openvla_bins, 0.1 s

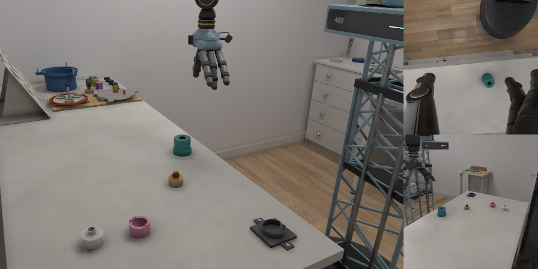R 11 -208 1296, -3 92 38, 36 37 -86, 152, tips 0 -93 176, 30 124 157, 0 90 178, -30 124 157. Base. Camera 539, 3 -92 -38

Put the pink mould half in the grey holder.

126 133 121 128 128 128 255 128 131 128 128 128 128 128 126 128 128 128 128 128 128 128
